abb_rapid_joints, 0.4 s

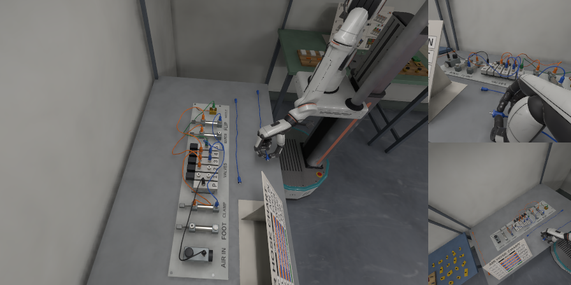R joints -56 29 137 41 -43 46, 396 445 51, 5 54 -84, 100 0 5, 0, tips 24 49 154, 27 77 156, 9 62 97, -14 57 87, -30 57 78. Torso joints 558. Base. Camera 666 1008 903, -2 -60 -80, -100 -4 6
MoveAbsJ [-56.5,28.6,136.6,40.7,-42.8,46.0], vmax, fine, tool0;
g_MoveTo 0.0;
Set_thumb [24.2,49.1,154.2];
Set_index [27.1,76.7,156.1];
Set_middle [9.4,61.9,97.2];
Set_ring [-13.8,57.0,86.8];
Set_little [-29.7,56.6,78.0];
Set_torso [558.1];
Set_base [0.0,0.0,0.0];

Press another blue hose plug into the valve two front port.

MoveAbsJ [-55.5,21.1,131.7,47.9,-41.5,12.5], vmax, fine, tool0;
Set_thumb [27.0,64.1,147.3];
Set_index [29.4,63.7,149.3];
Set_middle [9.4,61.9,90.6];
Set_ring [-13.7,58.6,80.6];
Set_little [-30.2,58.4,73.3];
Set_base [0.1,0.2,0.0];
